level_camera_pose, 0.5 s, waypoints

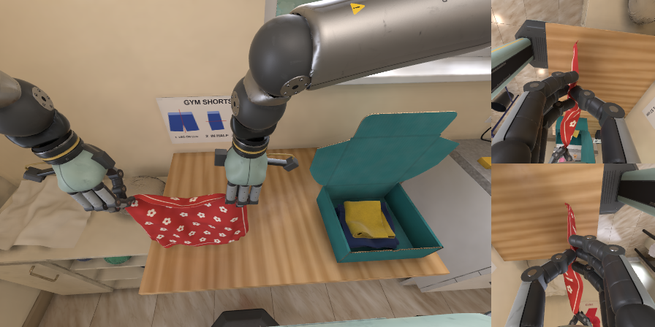R -15 385 249, -14 99 -1, 7 0 -100, 0, tips 0 -5 143, 23 3 144, 0 11 147, -23 3 145. L -276 384 237, 15 99 0, -8 1 100, 0, tips 0 5 143, 23 -2 145, 0 -11 148, -23 -2 145. Base. Camera 715, 0 75 66, 100 0 0
R496596312486599499507500400000t500500500i500500500m500500500r500500500 L431596309515599500492501600000t500500500i500500500m500500500r500500500 B500500500

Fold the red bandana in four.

Rt500505498m500491497r500500499 Lt500494497m500510496
